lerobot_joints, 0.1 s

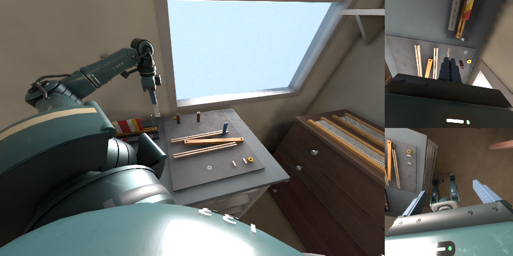R joints 149 30 -117 91 -41 98 -128, 390 -145 473, 0 0 -100, 0 -100 0, 110. L joints 118 99 -103 96 -92 105 -35, 316 569 243, 0 0 -100, 55 84 0, 3. Torso joints 454. Base. Head 47 42. Camera 86 61 548, 51 54 -67, 73 -68 0
{"right_j1.pos": 149.5, "right_j2.pos": 30.2, "right_j3.pos": -117.0, "right_j4.pos": 91.0, "right_j5.pos": -40.9, "right_j6.pos": 98.2, "right_j7.pos": -128.1, "right_grip.pos": 100, "left_j1.pos": 118.1, "left_j2.pos": 98.8, "left_j3.pos": -102.7, "left_j4.pos": 96.5, "left_j5.pos": -92.3, "left_j6.pos": 105.4, "left_j7.pos": -35.5, "left_grip.pos": 3, "t1.pos": 453.8, "forward.pos": 0.0, "left.pos": 0.0, "turn_left.pos": 0.0, "pan.pos": 47.0, "tilt.pos": 42.0}

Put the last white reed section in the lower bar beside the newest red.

{"right_j1.pos": 149.5, "right_j2.pos": 30.3, "right_j3.pos": -117.0, "right_j4.pos": 91.3, "right_j5.pos": -41.0, "right_j6.pos": 98.0, "right_j7.pos": -128.0, "right_grip.pos": 100, "left_j1.pos": 120.7, "left_j2.pos": 101.9, "left_j3.pos": -101.9, "left_j4.pos": 91.0, "left_j5.pos": -96.3, "left_j6.pos": 108.5, "left_j7.pos": -42.9, "left_grip.pos": 0, "t1.pos": 455.0, "forward.pos": 0.0, "left.pos": -0.1, "turn_left.pos": 0.0, "pan.pos": 47.0, "tilt.pos": 42.0}
